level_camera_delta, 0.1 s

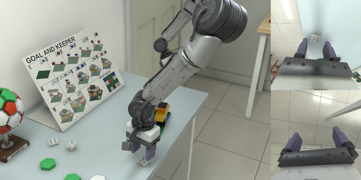R 205 808 1562, 43 85 -28, -20 -22 -96, 94. L 19 690 803, 0 100 0, -78 0 63, 48. Base. Camera 1492, 0 50 87, 100 1 0

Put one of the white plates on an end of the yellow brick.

R500500500 L499503497500501500500 B500500500
